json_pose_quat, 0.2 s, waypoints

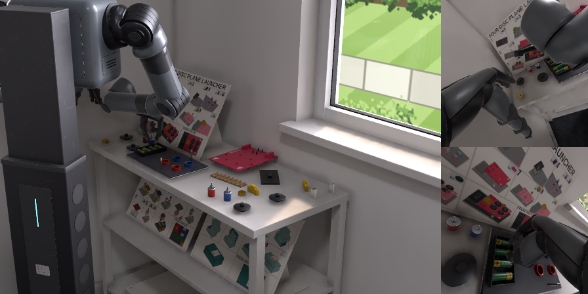R 493 -54 68, -1 -2 -100, 56 -83 1, 7, tips 16 29 123, 25 62 125, 6 44 70, -13 42 61. L 419 179 194, 0 0 -100, -94 34 0, 96, tips 17 13 122, 29 -106 123, 6 -107 125, -18 -107 121. Base. Camera -1542 -1036 849, 89 31 -34, 33 -94 0
{"right": {"position": [0.493, -0.054, 0.068], "rotation": [0.010, 0.956, 0.292, -0.010], "gripper": 0.007, "thumb": [0.016, 0.029, 0.123], "index": [0.025, 0.062, 0.125], "middle": [0.006, 0.044, 0.070], "ring": [-0.013, 0.042, 0.061]}, "left": {"position": [0.419, 0.179, 0.194], "rotation": [0.002, 0.574, -0.819, -0.001], "gripper": 0.096, "thumb": [0.017, 0.013, 0.122], "index": [0.029, -0.106, 0.123], "middle": [0.006, -0.107, 0.125], "ring": [-0.018, -0.107, 0.121]}, "base": [0.000, 0.000, 0.000]}

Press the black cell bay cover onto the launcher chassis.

{"right": {"position": [0.493, -0.053, 0.068], "rotation": [0.010, 0.956, 0.291, -0.011], "index": [0.025, 0.063, 0.125], "middle": [0.006, 0.044, 0.073], "ring": [-0.013, 0.041, 0.066]}}
